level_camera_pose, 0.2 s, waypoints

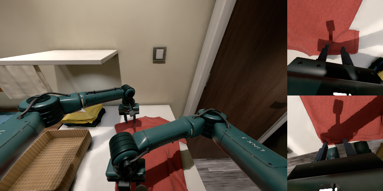R -52 444 131, 0 100 -2, 100 0 -2, 50. L -81 443 422, 0 100 0, -100 0 -9, 38. Base. Head -1 31. Camera 508, 0 52 85, 100 0 0
R487611283500600498600500498050 L480611356500600500400500491038 B500500500 E500500

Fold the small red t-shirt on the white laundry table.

R482611285500600499600500492041 L472611356500600500401500486035
